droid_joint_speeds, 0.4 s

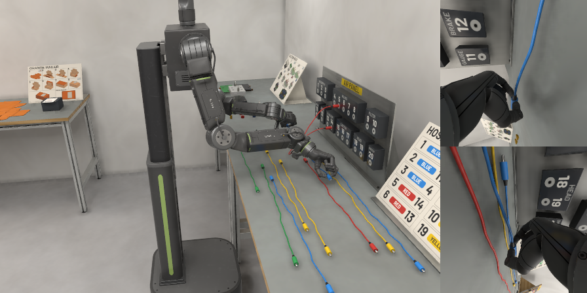R joints 7 15 -13 83 -40 -57 15, 529 -360 30, 4 -73 -68, 100 -1 7, 4, tips 14 26 90, 15 48 92, 5 37 53, -8 34 48, -18 34 44. L joints 12 6 -27 80 -48 -70 23, 529 227 30, 5 73 -68, -100 0 -7, 3, tips 15 -26 90, 15 -48 92, 6 -37 54, -8 -34 49, -18 -33 44. Torso joints 880. Base. Camera 33 -1560 687, 7 92 -38, 99 -10 -5

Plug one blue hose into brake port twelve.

[-0.47, 0.10, 0.08, 0.74, 0.08, -0.25, -0.15, 1.00, 0.001, 0.010, -0.004, 0.001, -0.007, -0.005, 0.000, 0.001, 0.002, 0.000, 0.003, -0.002, -0.001, 0.003, 0.000, -0.42, 0.08, 0.01, 0.73, -0.06, -0.25, -0.23, 1.00, -0.001, -0.009, -0.004, 0.001, 0.005, -0.002, 0.000, 0.000, 0.000, -0.002, -0.002, -0.003, -0.001, -0.002, -0.003, 0.000, 0.000, 0.000, 0.000]
